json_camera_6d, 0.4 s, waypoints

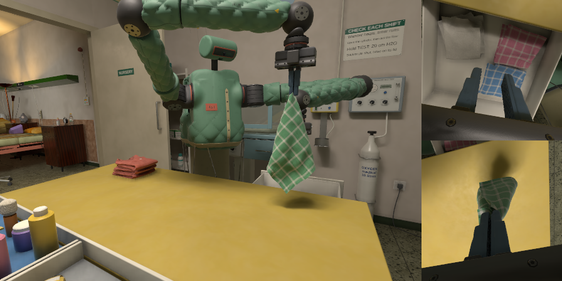R 256 -150 658, 2 99 16, 87 6 -49, 2. L 346 47 876, -2 100 8, -86 -6 50, 29. Base. Camera 1143, -2 -99 -16
{"right": {"position": [0.256, -0.150, 0.658], "rotation": [0.497, -0.143, 0.856, 0.867, 0.064, -0.494], "gripper": 0.002}, "left": {"position": [0.346, 0.047, 0.876], "rotation": [-0.501, 0.059, -0.863, -0.865, -0.061, 0.498], "gripper": 0.029}, "base": [0.000, 0.000, 0.000]}

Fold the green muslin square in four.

{"right": {"position": [0.257, -0.150, 0.658], "rotation": [0.498, -0.143, 0.855, 0.867, 0.064, -0.494], "gripper": 0.000}, "left": {"position": [0.346, 0.047, 0.876], "rotation": [-0.501, 0.059, -0.863, -0.865, -0.062, 0.498], "gripper": 0.029}, "base": [0.000, 0.000, 0.000]}
